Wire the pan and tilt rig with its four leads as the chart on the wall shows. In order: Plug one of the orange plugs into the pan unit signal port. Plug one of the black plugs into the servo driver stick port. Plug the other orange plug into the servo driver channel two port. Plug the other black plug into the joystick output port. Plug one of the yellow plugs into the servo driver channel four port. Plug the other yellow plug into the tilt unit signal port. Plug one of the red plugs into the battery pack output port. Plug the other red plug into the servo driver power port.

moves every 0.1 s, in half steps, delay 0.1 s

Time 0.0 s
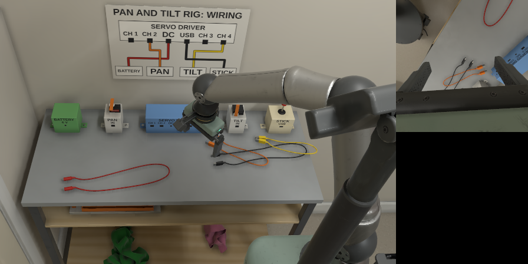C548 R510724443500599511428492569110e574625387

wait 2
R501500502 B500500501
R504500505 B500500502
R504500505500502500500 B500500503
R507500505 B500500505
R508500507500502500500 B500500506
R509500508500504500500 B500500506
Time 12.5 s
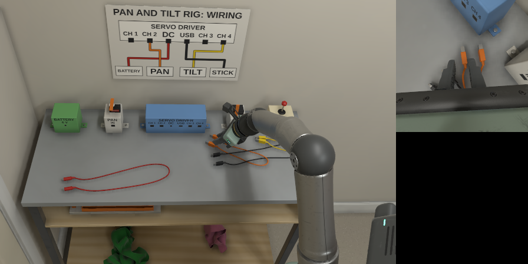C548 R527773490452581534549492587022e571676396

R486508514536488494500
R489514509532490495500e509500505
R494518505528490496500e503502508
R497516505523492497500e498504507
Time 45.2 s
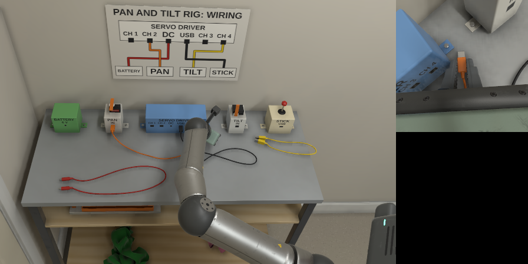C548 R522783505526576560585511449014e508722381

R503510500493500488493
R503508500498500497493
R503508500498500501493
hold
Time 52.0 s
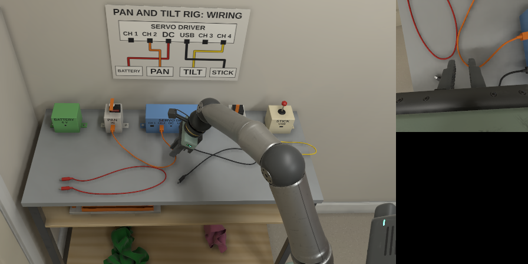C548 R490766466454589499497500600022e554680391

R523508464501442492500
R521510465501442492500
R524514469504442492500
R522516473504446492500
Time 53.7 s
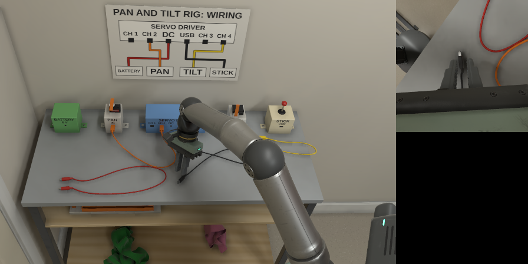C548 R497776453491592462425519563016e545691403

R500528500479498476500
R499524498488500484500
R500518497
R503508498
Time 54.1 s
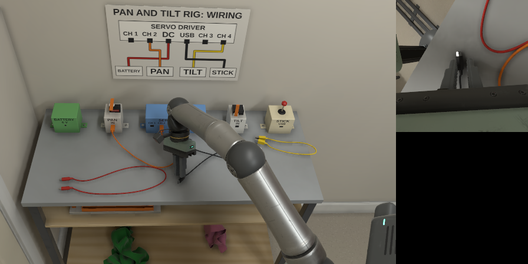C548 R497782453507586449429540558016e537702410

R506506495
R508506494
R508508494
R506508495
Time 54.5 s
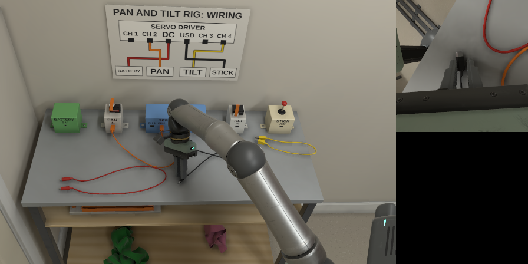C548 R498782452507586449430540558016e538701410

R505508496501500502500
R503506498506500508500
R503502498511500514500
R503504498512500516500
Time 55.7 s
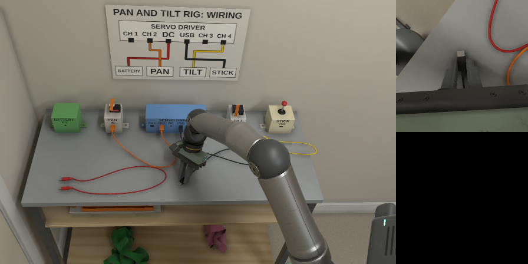C548 R500784451482593469423506564014e549687400

hold
R500506500500500500500
R500506500500500500493e493502495
R500506500500500500493
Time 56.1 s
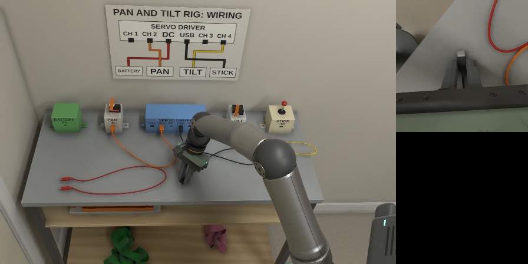C548 R500784451478594473423500564014e551685399

R500506500502500499493
hold
R500506500499500498500
hold
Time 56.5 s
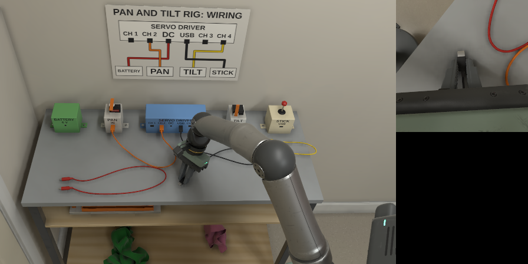C548 R500784451478594473423500564013e551685398

hold
R500476500500502500500
R506446501500508500500
R534432501500522500500
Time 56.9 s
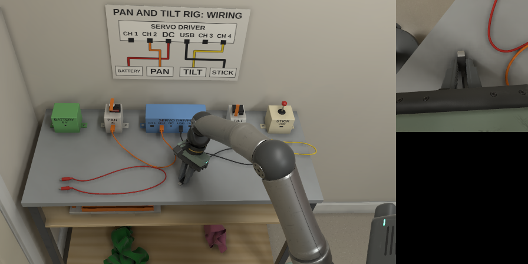C548 R500783451478594473423500564013e551684397

R564438503500538500500
R591462502500550500500
R606490503499556498500
R606504505497558500500
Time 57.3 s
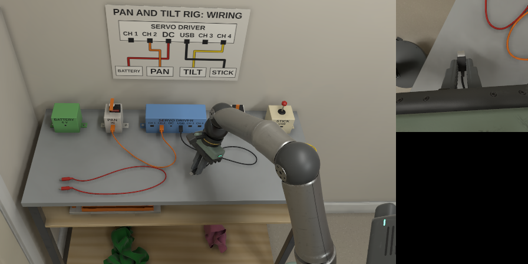C548 R512770451471594480443500582013e564676389

R601508509500560500500
R596508511500560500500
R591504515500558500500
R589504519499558498500
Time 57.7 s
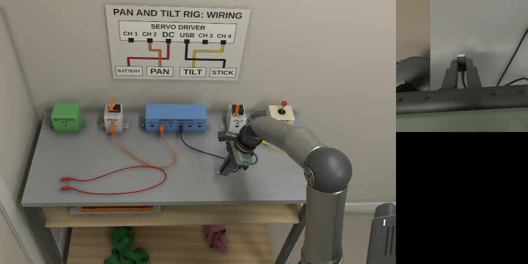C548 R536772453464593495487500599013e577671381

R589502522499560498500
R585500524502558499500
R584500528502558499500
R584498533500560500500
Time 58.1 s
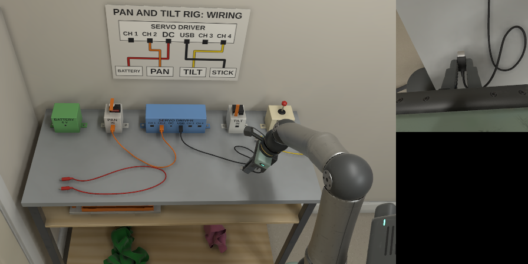C548 R555772458466593511532500595013e586668376

R587494539500560500500
R584488546500558500500
R581484554502558499500
R572476568502560499500
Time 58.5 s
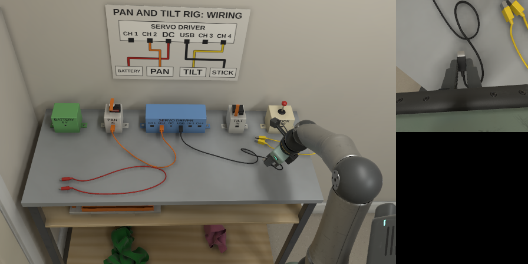C548 R574771466474593525571501571013e589668375

R560470580500558500500
R547476595500558500500e444518562
R535490602502554499500
R518522590502544499500
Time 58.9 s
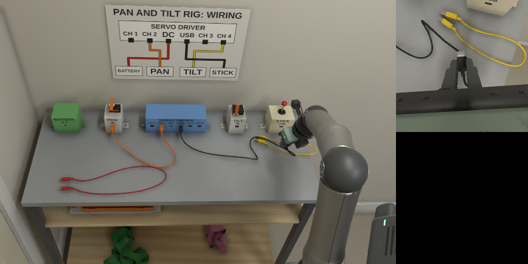C548 R589765484487593534595501532013e582670384

R509550569502534499500
R502552547502518499500
R500540528
R500520513501500502500
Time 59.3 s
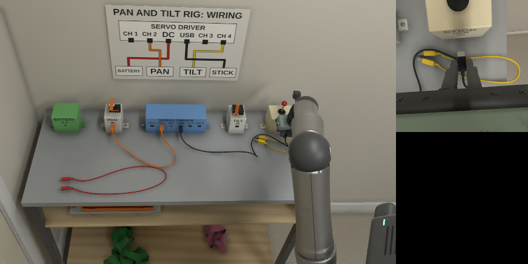C548 R591773500498593536600500507013e570678400

hold
R499500498500500500500
hold
hold
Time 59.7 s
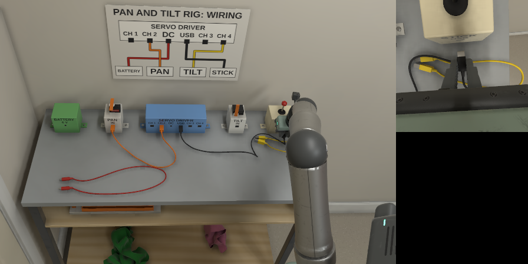C548 R591775501497593537600501506013e570680403

R499500508
R500500516
R499502518
R500500516
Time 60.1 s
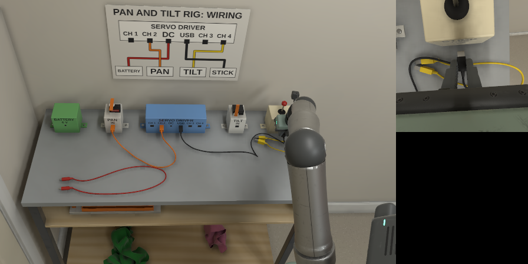C548 R591775503497593536600500506013e569680404

R500500513
R499500511
R499500511
R499500511
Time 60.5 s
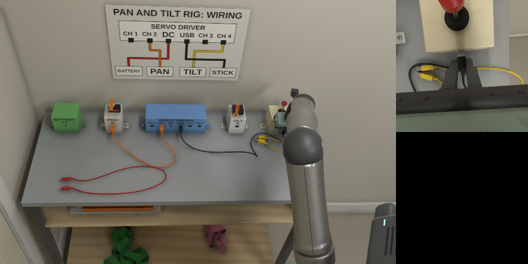C548 R591775506497593536600501506013e569682407

R500500516503500500500
R498502517
R498502517
R498502517
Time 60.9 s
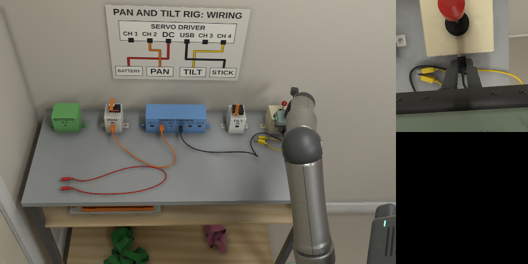C548 R591775507497593536600501506013e569683408

R499502511
hold
hold
R499502506
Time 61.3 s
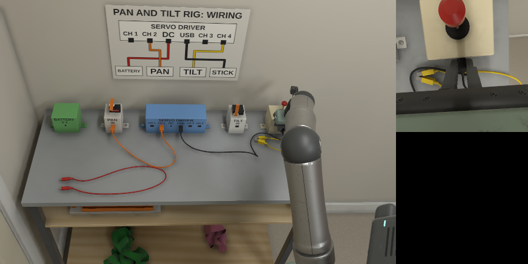C548 R591775508497593536600501506013e568683409

R499502498
hold
R499502498
hold
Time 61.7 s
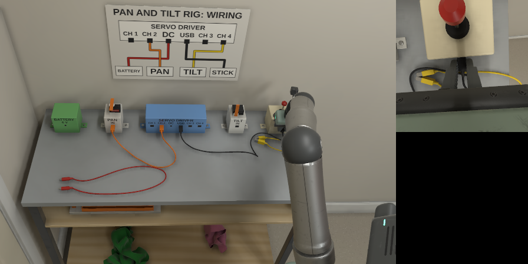C548 R591775508497593538600500506013e569683408

hold
R499502498497500500510
R499502498497500500508
R500500500500500500500
hold
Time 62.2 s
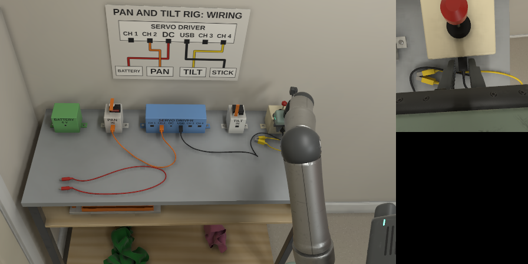C548 R591775508497593537600500506021e568683408

R502490496
R501474492
R498468484500492500500
R493474478500480500500
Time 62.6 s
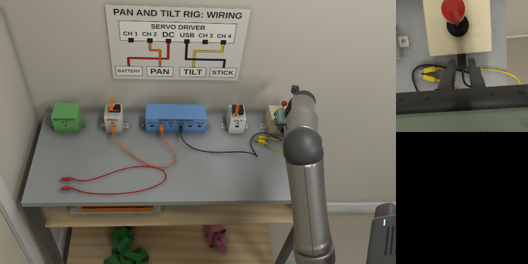C548 R591771507497593537600500507021e569682406

R486482476500466500500
R477490475497450500500
R473496478497442500500
R471498482498440501500
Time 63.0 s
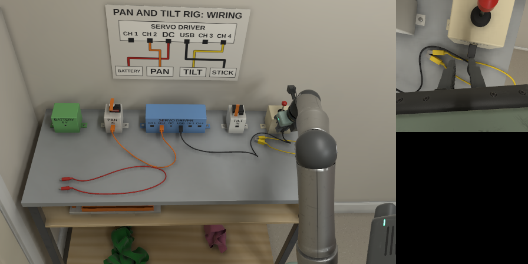C548 R587768501487593534593500537021e575678401

R469502484497440500500e512502509
R470506485499440498500e507506515
R473510488500442500500e506508518
R479512489500448500500
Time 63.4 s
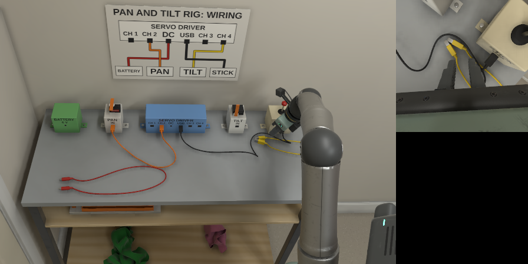C548 R580769498474594523566500575021e578678403

R482512494499458498500
R489512496499472498500
R495510497498484501500
R499504498
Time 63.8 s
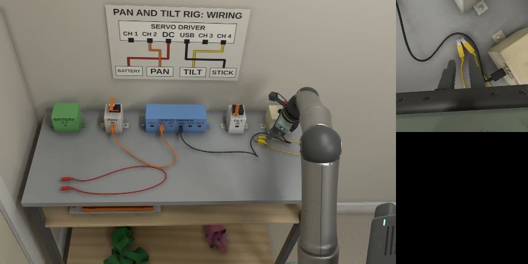C548 R577772496469594514543500590021e579680407

R501502502500498500500
R500500500
hold
R498510501500498500495
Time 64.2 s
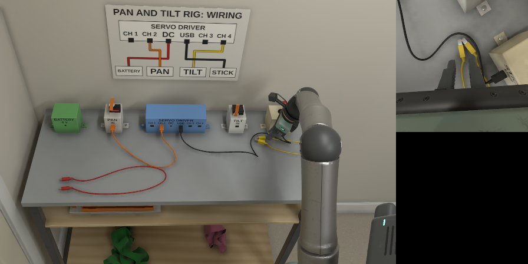C548 R577772496468594514541501591021e579680408

R495532504500490500500
R494548502500486500500
R496552501500484500500
R498540501500488500500
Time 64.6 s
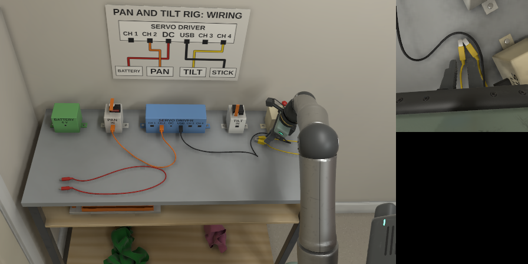C548 R576780497467594511534501594016e579682411

R498526501500494500500
R499512498
hold
hold
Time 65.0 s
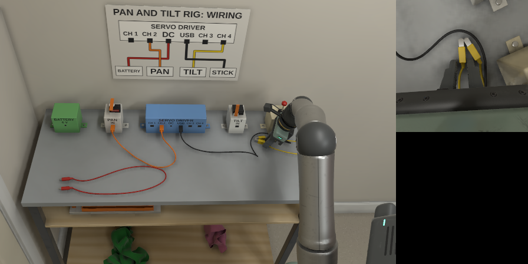C548 R576785497467594510529501596016e579684414

R500500500500500500483
hold
hold
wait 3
R503492485
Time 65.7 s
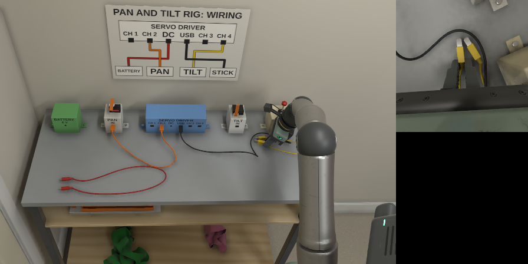C548 R576785497467594510529501596010e579684414

R508484465
R520486448
R528496439
R524508453
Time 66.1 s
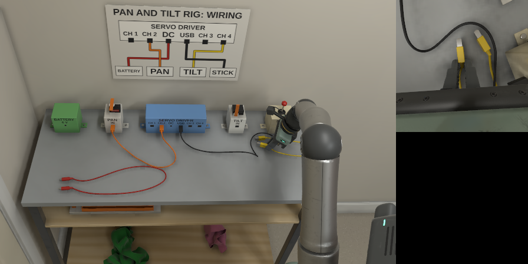C548 R578782490467594510530500596010e581681409

R513514474
R505510491
hold
hold
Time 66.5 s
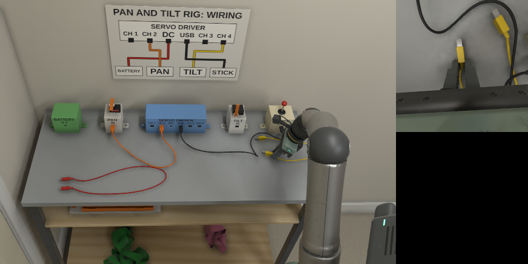C548 R582784483467594510530501596009e583678405

hold
R498502501500500500512
hold
R500500500
hold
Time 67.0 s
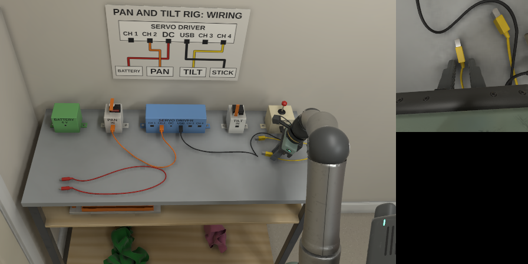C548 R581784483467594510530501596021e583678405

R503490498
R508474497
R503460495500498500500
R493454491500494500500
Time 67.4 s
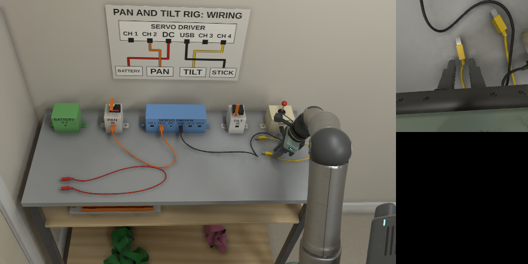C548 R582780483467594510529501596021e583677403

R483460498500490500500
R480474513500488500500
R482490516500490500500
R492496509
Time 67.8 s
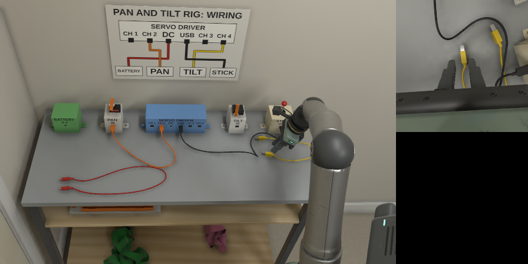C548 R579773484467594507522500598021e584676400

hold
hold
hold
R495512494514498499495
R493522488530496496500
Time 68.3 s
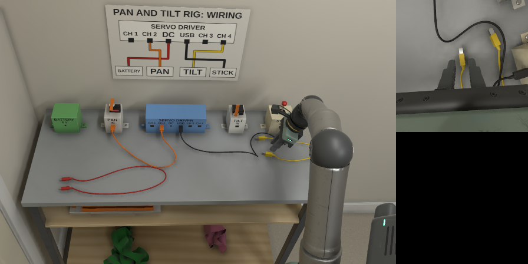C548 R578773484466594507521500598021e583676401

R493520488536494497500
R495520494536494497500
R497524500536494497500
R498526501533496497500
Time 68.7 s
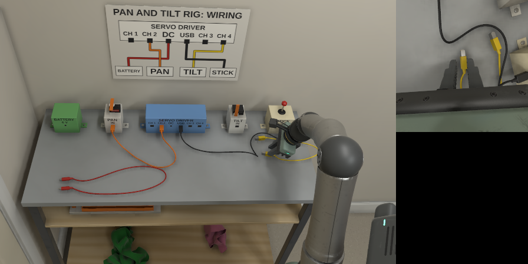C548 R577778482468590529517475595016e586672392

R503524500519498498500
R502516499
R501508504
R501506507
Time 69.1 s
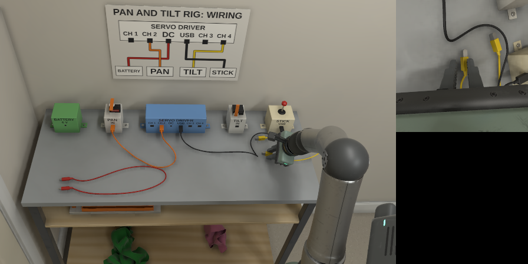C548 R577782482468585542514460591017e588672391

R500506510
R500508510
R502508509496500501500
R501508507490500500500
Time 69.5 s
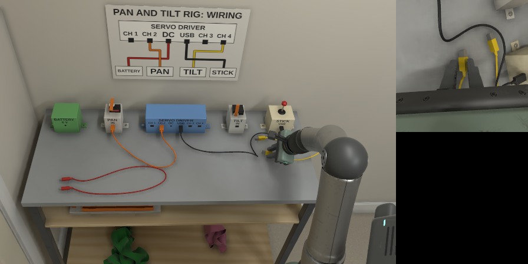C548 R577782484468585543514460590017e588672392

R499510506480500503500
R501510504471500505496
R502506503471500502500
R500504503476500501495
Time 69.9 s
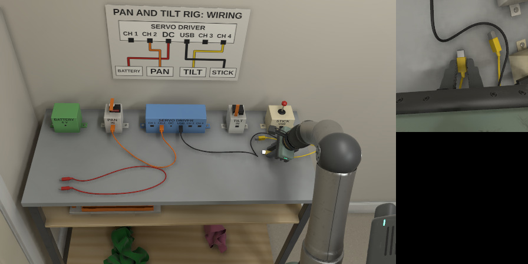C548 R578783485466589531515473595017e586675398

R500504503480500503500
R501506502480500503500
R501508502477500503500e484520535
R500510500478502502500
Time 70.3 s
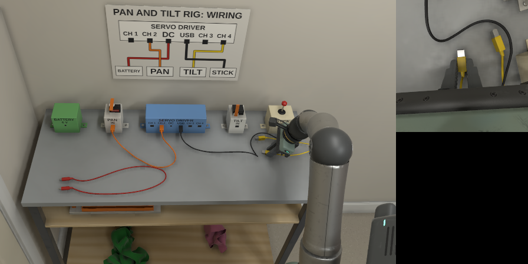C548 R577784486464592515515490598014e584678405

R500508500487502500493
R500508500494500499493
R500508500499500498493
hold
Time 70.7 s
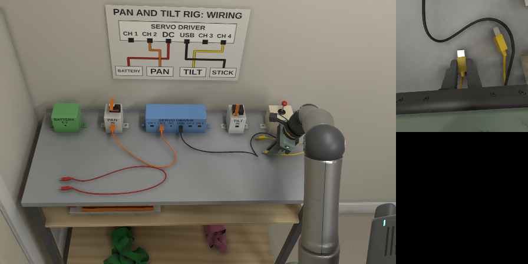C548 R578784486463593505516501599014e582681409

hold
hold
hold
R494482499500504500500
R483454501500512500500
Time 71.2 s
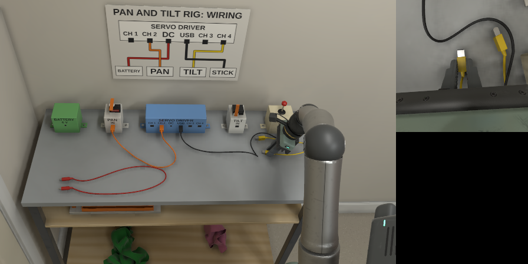C548 R578784486463593506516501599013e582681409

R456430502500528500500
R431428503500544500500
R411440504500554500500
R401458504501558502500
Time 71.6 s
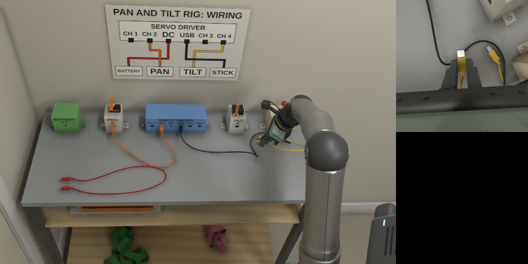C548 R566769487465593515541500591013e580676399

R395474506501558502500
R397484508501556502500
R396494511501558502500
R396504511501558502500
